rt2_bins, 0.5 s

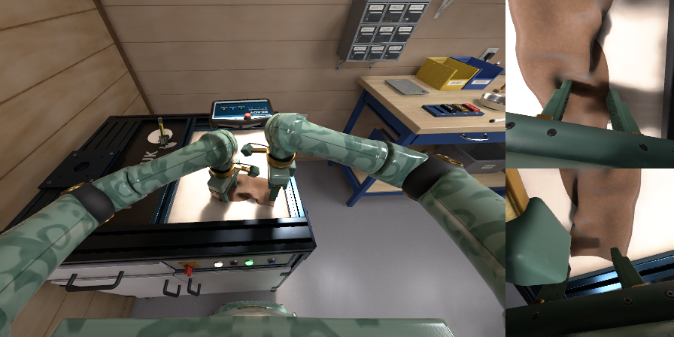R 434 -59 961, 0 6 -100, 100 -3 0, 59. L 449 76 915, 7 -2 -100, -92 39 -7, 51. Base. Head 0 49. Camera 138 0 1387, 66 0 -75, 0 -100 0

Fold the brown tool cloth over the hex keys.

0 128 128 128 128 128 128 118 128 128 128 128 128 128 136 128 128 128 128 128
